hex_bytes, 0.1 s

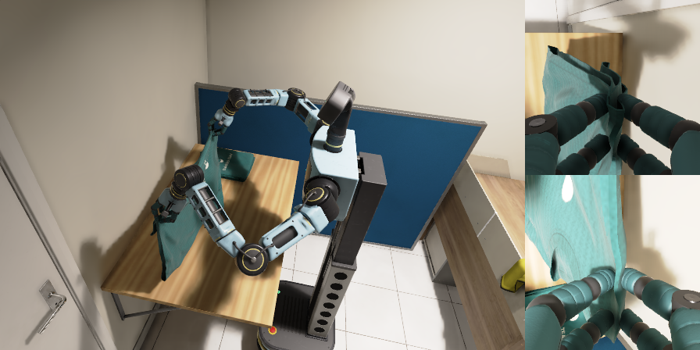R -170 810 1327, -49 87 9, -86 -49 16, 0, tips 18 -5 132, 19 12 133, -19 10 133, -19 -7 133. L -279 807 759, -49 87 9, -85 -49 17, 0, tips 19 8 131, 19 -8 132, -19 -8 132, -19 8 132. Base. Camera 1259, 5 62 78, 100 -8 0

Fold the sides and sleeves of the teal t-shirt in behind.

8028C38037BE803802FFF8008008008008008008008008008008008008018C280B7C17FB7FEFFF800800800800800800800800800800800800800800800
